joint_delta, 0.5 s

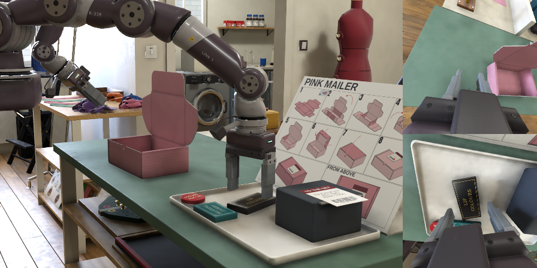R joints 38 73 13 41 1 53 -60, 498 -526 48, 1 1 -100, 38 -93 0, 79. L joints -5 21 39 143 0 -69 12, 362 159 168, 72 -7 -69, 5 -99 15, 36. Torso joints 841. Base. Camera -55 -1428 357, 43 88 -18, 90 -44 0

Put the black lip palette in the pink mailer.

R500548490470502490495460 L500500501500500499500500 B500500500
